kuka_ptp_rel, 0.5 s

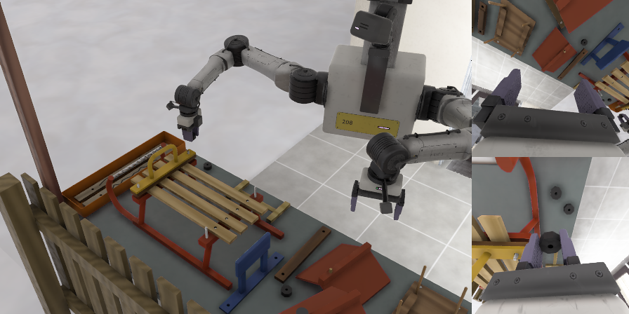R joints 90 128 -99 117 -94 82 -91, 142 -640 206, 0 0 -100, -98 17 0, 32. L joints 110 16 -94 69 108 -98 54, 599 63 436, 0 0 -100, 0 -100 0, 94. Torso joints 332. Base. Camera 1547 21 1298, -75 -26 -62, -31 95 -2

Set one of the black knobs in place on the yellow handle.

R: PTP_REL {A1 -0.12, A2 -10.55, A3 7.08, A4 -0.92, A5 3.02, A6 6.20, A7 -13.64}
R: GRIP(22.8)
L: PTP_REL {A1 0.04, A2 0.03, A3 0.02, A4 0.10, A5 0.06, A6 -0.03, A7 0.08}
